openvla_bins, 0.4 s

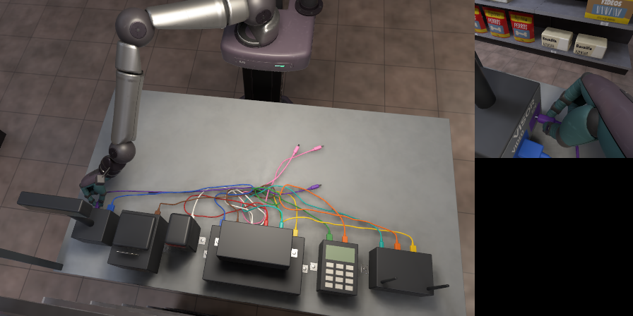R -460 146 1183, -3 83 56, -99 -11 11, 0, tips 14 36 125, 16 56 126, 7 45 63, -10 43 55, -22 42 51. Base. Camera 1950, -7 -40 -91

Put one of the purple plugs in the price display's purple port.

129 131 127 128 128 128 0 128 128 128 128 128 128 128 128 128 128 128 128 128 128 128 128 128 128
